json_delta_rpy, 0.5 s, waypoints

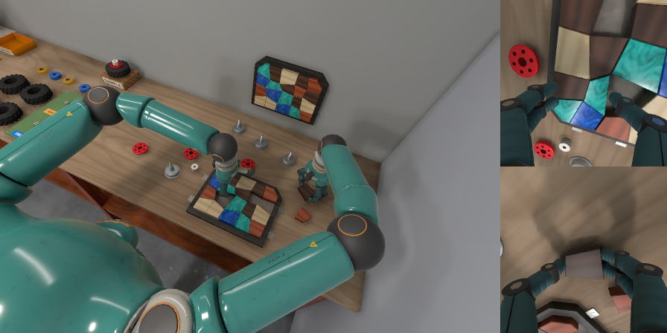R 577 -376 901, 1 2 -100, -55 -83 -2, 45, tips 0 -31 145, 12 29 146, -12 32 146. L 471 -125 924, 19 2 -98, -97 -16 -19, 69, tips 0 44 146, 12 -42 147, -12 -42 147. Base. Camera 95 -315 1610, 55 18 -81, 41 -91 7

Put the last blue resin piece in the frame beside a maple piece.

{"right": {"position": {"x": 0.0, "y": 0.0, "z": 0.1}, "rotation": {"roll": -0.2, "pitch": 0.2, "yaw": 0.8}, "grip": 0.24, "thumb": {"thumb_x": 0.0, "thumb_y": 11.3, "thumb_z": -2.8}, "index": {"index_x": 0.0, "index_y": -8.9, "index_z": -1.8}, "middle": {"middle_x": 0.0, "middle_y": -9.0, "middle_z": -1.8}}, "left": {"position": {"x": -1.0, "y": -0.1, "z": 24.4}, "rotation": {"roll": 0.1, "pitch": 0.1, "yaw": -0.1}, "thumb": {"thumb_x": 0.0, "thumb_y": 0.0, "thumb_z": -0.1}, "index": {"index_x": 0.0, "index_y": -0.8, "index_z": 0.0}, "middle": {"middle_x": 0.0, "middle_y": -0.4, "middle_z": 0.0}}, "base": {"forward": 0.5, "left": -0.3, "turn_left": 0.0}}
